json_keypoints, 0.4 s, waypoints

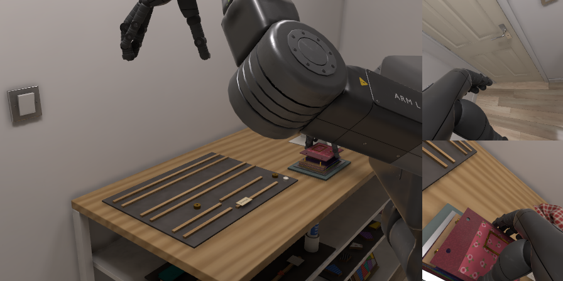R 67 -716 61, 6 0 -100, 82 -57 5, 96, tips 15 -13 123, 21 103 125, 4 103 125, -12 102 122, -27 96 107. L 465 82 531, 0 0 -100, -100 0 0, 96, tips 15 12 123, 21 -106 124, 4 -106 125, -13 -107 122, -28 -104 102. Base. Camera 331 787 646, 8 -93 -35, -100 -9 0
{"right": {"points": [59.7, -715.4, 180.5, 19.4, -682.7, 57.7, 114.5, -748.8, 63.6], "thumb": [14.6, -12.8, 122.5], "index": [21.4, 103.0, 125.1], "middle": [4.1, 102.9, 125.5], "ring": [-12.3, 102.4, 121.7], "little": [-27.4, 95.8, 106.6]}, "left": {"points": [464.7, 81.8, 651.4, 406.6, 81.7, 531.5, 522.6, 81.7, 531.4], "thumb": [15.1, 12.0, 123.1], "index": [21.1, -105.7, 124.2], "middle": [4.0, -106.2, 125.3], "ring": [-12.5, -106.9, 121.5], "little": [-28.1, -104.4, 102.2]}, "base": [0.0, 0.0, 0.000]}

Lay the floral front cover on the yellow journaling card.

{"right": {"points": [55.2, -716.6, 179.2, 18.4, -686.5, 57.0, 105.1, -747.0, 61.8], "thumb": [14.8, -2.4, 125.5], "index": [20.4, 98.0, 126.1], "middle": [4.1, 101.0, 126.0], "ring": [-12.3, 101.4, 121.7], "little": [-27.7, 97.3, 106.4]}, "left": {"points": [465.6, 81.7, 651.1, 407.3, 81.6, 531.2, 523.3, 81.6, 531.0]}, "base": [0.1, 0.0, 0.000]}
